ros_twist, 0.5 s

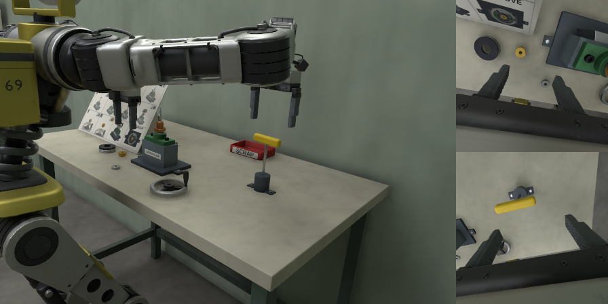R 435 -350 214, 0 0 -100, 1 -100 0, 104. L 316 130 122, 0 0 -100, 0 -100 0, 72. Base. Camera -297 -838 388, 72 62 -30, 66 -74 6

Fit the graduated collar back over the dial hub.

right_twist: {linear: {x: 0.000, y: 0.000, z: 0.000}, angular: {x: 0.00, y: 0.00, z: 0.00}}
right_gripper: {position: 0.104}
left_twist: {linear: {x: -0.009, y: 0.178, z: -0.114}, angular: {x: 0.00, y: 0.00, z: 0.00}}
left_gripper: {position: 0.072}
cmd_vel: {linear: {x: 0.000, y: 0.000}, angular: {z: 0.000}}
